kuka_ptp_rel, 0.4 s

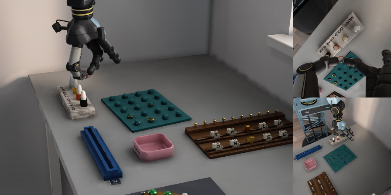R joints 3 24 23 136 -24 21 -11, 491 142 880, 4 3 -100, 63 78 5, 13, tips 0 -21 158, 30 118 162, 0 15 160, -30 121 160. Torso joints 485. Base. Camera 376 -1213 1390, 19 90 -40, 98 -21 0

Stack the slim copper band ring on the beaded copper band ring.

PTP_REL {A1 -1.86, A2 0.01, A3 -2.03, A4 2.90, A5 -1.56, A6 -3.25, A7 1.89}
GRIP(0.0)
